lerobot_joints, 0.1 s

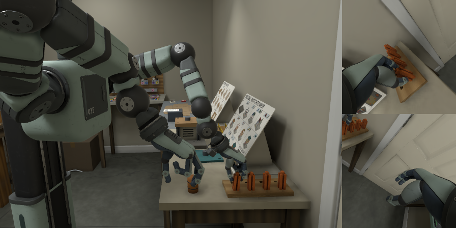R joints 136 41 47 140 59 22 0, 422 -187 1003, -1 1 -100, 100 0 -1, 44, tips 13 11 105, 20 68 106, 5 68 105, -8 34 56. L joints 110 8 34 98 41 23 9, 551 130 857, 0 0 -100, -98 -21 0, 9, tips 12 -25 105, 13 -56 106, 6 -37 63, -8 -34 55. Torso joints 764. Base. Camera 524 -703 1267, -22 95 -22, 98 22 -4
{"right_j1.pos": 136.2, "right_j2.pos": 41.0, "right_j3.pos": 47.2, "right_j4.pos": 140.0, "right_j5.pos": 58.9, "right_j6.pos": 21.7, "right_j7.pos": 0.4, "right_grip.pos": 55, "right_thumb_x.pos": 13.1, "right_thumb_y.pos": 10.7, "right_thumb_z.pos": 104.8, "right_index_x.pos": 20.5, "right_index_y.pos": 67.8, "right_index_z.pos": 105.5, "right_middle_x.pos": 5.1, "right_middle_y.pos": 67.7, "right_middle_z.pos": 105.2, "right_ring_x.pos": -8.2, "right_ring_y.pos": 33.8, "right_ring_z.pos": 55.6, "left_j1.pos": 110.0, "left_j2.pos": 7.7, "left_j3.pos": 33.5, "left_j4.pos": 97.6, "left_j5.pos": 40.6, "left_j6.pos": 23.1, "left_j7.pos": 9.2, "left_grip.pos": 11, "left_thumb_x.pos": 12.3, "left_thumb_y.pos": -24.8, "left_thumb_z.pos": 104.8, "left_index_x.pos": 12.8, "left_index_y.pos": -55.9, "left_index_z.pos": 105.6, "left_middle_x.pos": 5.6, "left_middle_y.pos": -36.8, "left_middle_z.pos": 62.6, "left_ring_x.pos": -8.4, "left_ring_y.pos": -34.0, "left_ring_z.pos": 55.0, "t1.pos": 764.1, "forward.pos": 0.0, "left.pos": 0.0, "turn_left.pos": 0.0}

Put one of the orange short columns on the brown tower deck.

{"right_j1.pos": 136.2, "right_j2.pos": 41.0, "right_j3.pos": 47.2, "right_j4.pos": 140.0, "right_j5.pos": 59.0, "right_j6.pos": 21.7, "right_j7.pos": 0.5, "right_grip.pos": 56, "right_thumb_x.pos": 13.2, "right_thumb_y.pos": 10.9, "right_thumb_z.pos": 104.8, "right_index_x.pos": 20.4, "right_index_y.pos": 68.2, "right_index_z.pos": 105.5, "right_middle_x.pos": 5.1, "right_middle_y.pos": 67.5, "right_middle_z.pos": 105.2, "right_ring_x.pos": -8.2, "right_ring_y.pos": 34.0, "right_ring_z.pos": 55.1, "left_j1.pos": 110.1, "left_j2.pos": 7.6, "left_j3.pos": 33.5, "left_j4.pos": 97.6, "left_j5.pos": 40.6, "left_j6.pos": 23.0, "left_j7.pos": 9.1, "left_grip.pos": 7, "left_thumb_x.pos": 12.3, "left_thumb_y.pos": -25.8, "left_thumb_z.pos": 104.8, "left_index_x.pos": 12.8, "left_index_y.pos": -53.9, "left_index_z.pos": 105.6, "left_middle_x.pos": 5.5, "left_middle_y.pos": -36.5, "left_middle_z.pos": 61.8, "left_ring_x.pos": -8.3, "left_ring_y.pos": -34.0, "left_ring_z.pos": 55.1, "t1.pos": 764.1, "forward.pos": 0.0, "left.pos": 0.1, "turn_left.pos": 0.0}
